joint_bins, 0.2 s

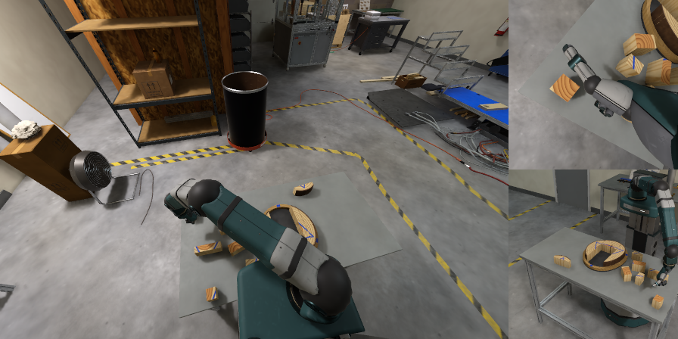R joints -50 72 68 40 143, 454 488 98, 3 60 -80, -4 -80 -60, 0, tips 114 55 49, 22 52 77, 5 52 79. Torso joints 847. Base. Camera 17 164 976, 65 -8 -76, -12 -99 0

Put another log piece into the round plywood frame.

128 129 125 130 128 0 129 127 127 128 128 128 128 128 128 128 128 128 128
